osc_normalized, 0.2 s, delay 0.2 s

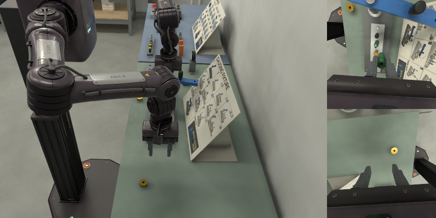R 411 -370 1043, 0 0 -100, -100 0 0, 50. L 433 14 1064, 0 1 -100, 100 0 0, 17. Base. Camera 416 -1001 1754, 0 77 -64, 100 2 3

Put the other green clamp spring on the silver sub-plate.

[0.000, 0.000, 0.000, 0.000, 0.000, 0.000, 0.10, -0.045, -0.197, -0.095, 0.000, 0.000, 0.000, 1.00, 0.000, 0.000, 0.000]
